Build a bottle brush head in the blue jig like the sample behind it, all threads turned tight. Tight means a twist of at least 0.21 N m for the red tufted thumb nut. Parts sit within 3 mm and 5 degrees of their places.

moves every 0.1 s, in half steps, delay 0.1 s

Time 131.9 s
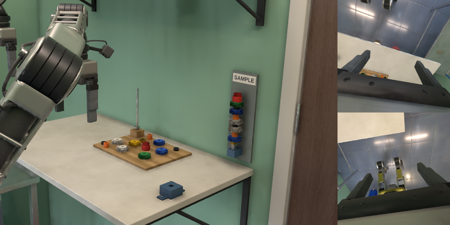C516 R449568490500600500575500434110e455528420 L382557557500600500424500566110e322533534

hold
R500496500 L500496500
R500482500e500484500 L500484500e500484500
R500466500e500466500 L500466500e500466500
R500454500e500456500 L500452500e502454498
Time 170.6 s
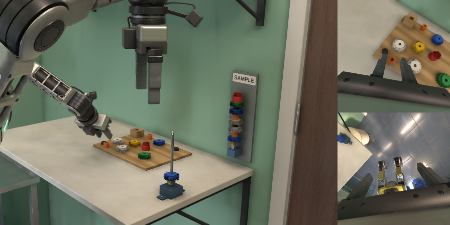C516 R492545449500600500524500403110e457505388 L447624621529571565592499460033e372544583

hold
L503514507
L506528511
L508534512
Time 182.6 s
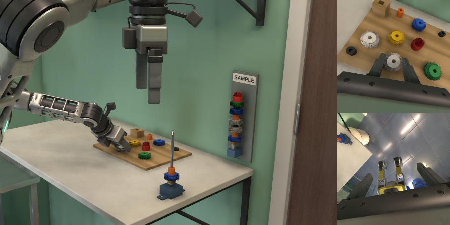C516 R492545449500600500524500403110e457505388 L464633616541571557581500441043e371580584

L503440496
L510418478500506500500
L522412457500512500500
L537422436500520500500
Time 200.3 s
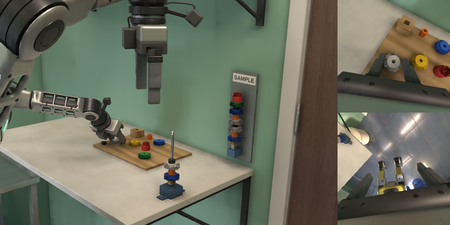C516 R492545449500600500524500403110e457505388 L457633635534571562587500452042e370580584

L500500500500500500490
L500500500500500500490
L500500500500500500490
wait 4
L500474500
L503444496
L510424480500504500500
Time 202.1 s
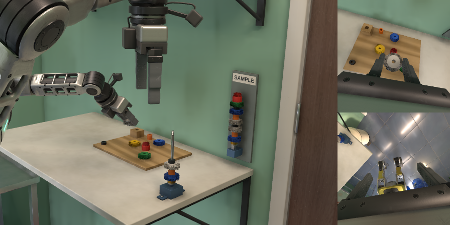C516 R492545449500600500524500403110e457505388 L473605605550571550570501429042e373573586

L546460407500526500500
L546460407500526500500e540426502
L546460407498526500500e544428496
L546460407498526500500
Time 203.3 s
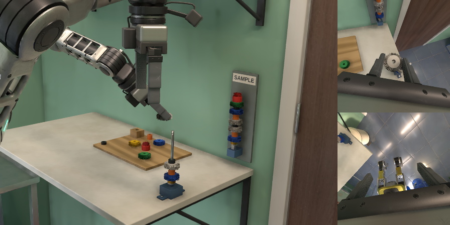C516 R492544449500600500524500403110e457505388 L503583545568571518525500403042e405529577

L526510448
L513508474
hold
hold
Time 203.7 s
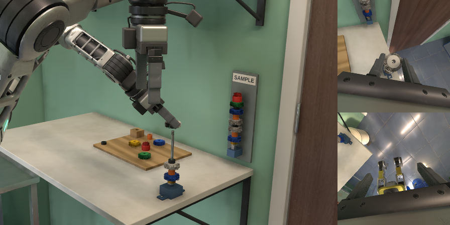C516 R492545449500600500524500403110e457505388 L508585536569570517524500403042e416524570

hold
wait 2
L500498502
hold
hold
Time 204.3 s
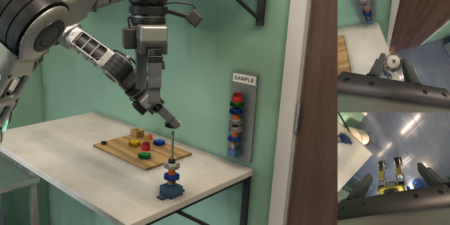C516 R492545449500600500524500403110e457505388 L508584536569570517524500403042e416525570

hold
L500512500
L500524500
L500530500
L500532500
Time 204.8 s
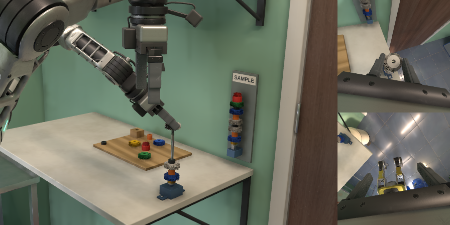C516 R492545449500600500524500403110e457505388 L508587536569570517524500403042e417525570

L500546500
L500564500e525530507
L495592503e531540508
L505580505e529538506
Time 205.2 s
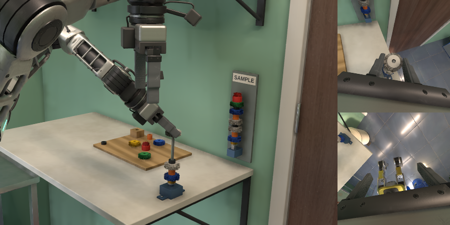C516 R491544449500600500524500403110e457505388 L507595536569570517524500403042e420529571

L500552498e522526502
L496530497500500500514
L500516500
hold
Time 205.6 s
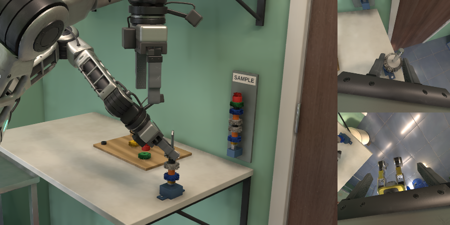C516 R492544449500600500524500403110e457505388 L508608536569570517524500403055e425535572

L500500500
hold
hold
hold
L474498495
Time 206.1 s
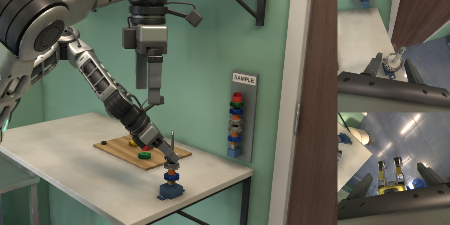C516 R492545449500600500524500403110e457505388 L508609536569571517524500403056e425535572

L445494489
L423494496500496500500
L420498513500492500497e447510531
L443506554500482500500e442524536
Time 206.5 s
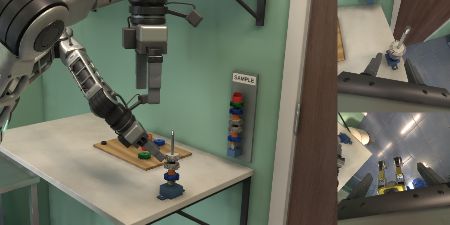C516 R492545449500600500524500403110e457505388 L496608535569570518525500403056e420534574

L475514591500474500500e447528533
L495518609500470502500e452528527
L499518614500470502495
L497516613500468500500
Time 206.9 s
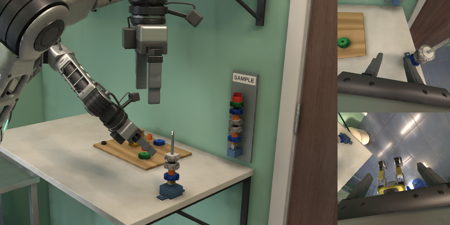C516 R492545449500600500524500403110e457505388 L490610554564571530543500410048e408540581

L497516611502468500500
L497516611502470500500e475524512
L497516611500470500495e480524510
L495518611500470500500e486518508
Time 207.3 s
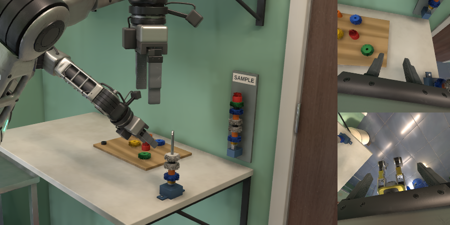C516 R492545449500600500524500403110e457505388 L489614578555571544562500421043e401545584

L495516609500470500500e495510503
L495516609500468500500e506510501
L495516609500468500495
L495516609502470500500
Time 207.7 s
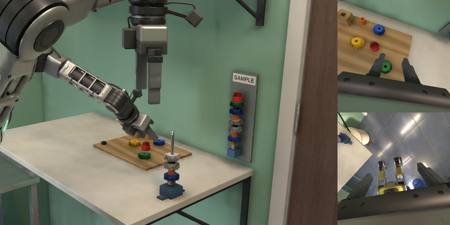C516 R492545449500600500524500403110e457505388 L488618602544571555578500438038e400548585

L493516609502470500500
L495516609500470500500
L495516609500470500495e550492485
L494516607500470500500e558496483
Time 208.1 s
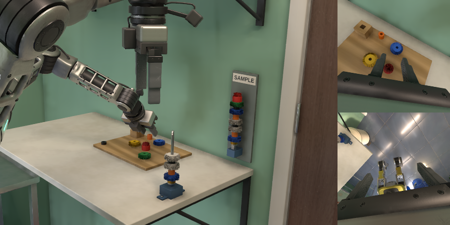C516 R492545449500600500524500403110e457505388 L487621625531571563590500457033e405548584

L495514601502472500500e563504479
L496512583502476500500e557512480
L499508561500484500500e546514484
L498504532500492500500e526508491
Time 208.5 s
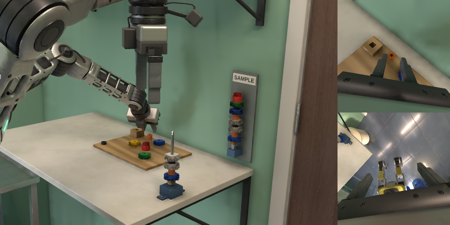C516 R492545449500600500524500403110e457505388 L486624645518571568597500474033e418549581

hold
hold
hold
hold
hold
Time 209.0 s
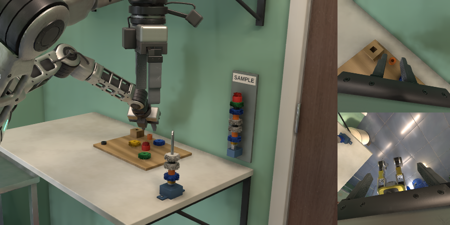C516 R492545449500600500524500403110e457505388 L486624647516571569597500476033e421550579

hold
L500502498
hold
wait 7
L500500500500508500500
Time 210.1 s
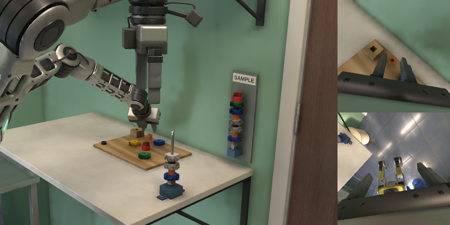C516 R492545449500600500524500403110e457505388 L486625647517571569597500476033e421550579

L498500500500520500500
L496500501500528500500
L498500500500534500500
L500502498500538500500
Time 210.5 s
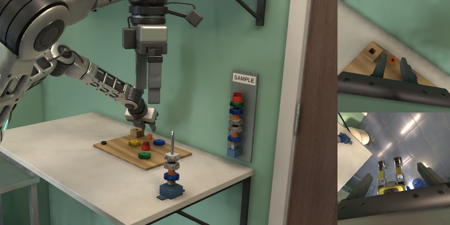C516 R492545449500600500524500403110e457505388 L485625647527571565592500462033e417549581

L498502498500536498500
L498500500500530498500
L498500500500520500500
L500500500500510502500
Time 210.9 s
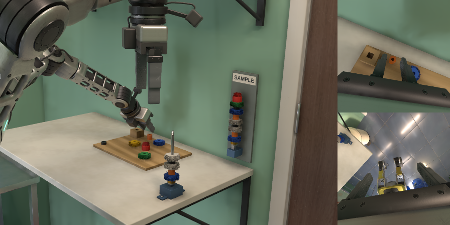C516 R492545449500600500524500403110e457505388 L485625647542570557581500441033e408550584

L500502500
hold
hold
L507518507500500498500
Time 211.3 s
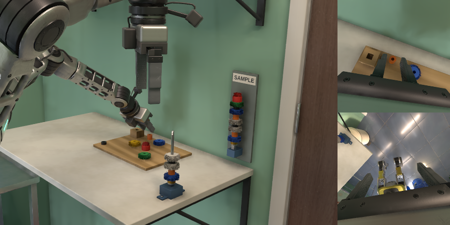C516 R492545449500600500524500403110e457505388 L485625647543571556579500439033e407550584

L511538514
L510544512e543518490
L505532505e550496481
L502514502e542490484
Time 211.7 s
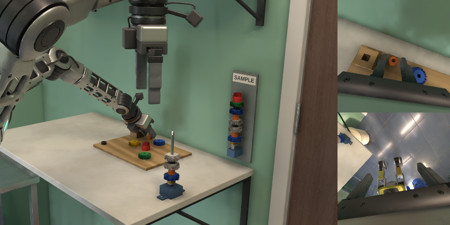C516 R492545449500600500524500403110e457505388 L487632649544571556579500439033e413553583

L500502502500500500500e516494493
Le502498498
L500500502500500500467
hold
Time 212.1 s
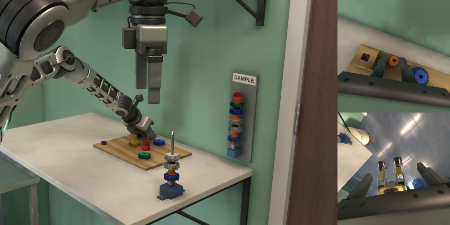C516 R492545449500600500524500403110e457505388 L487633649544570556579500439033e418552581

L500500500
hold
hold
hold
L500472498
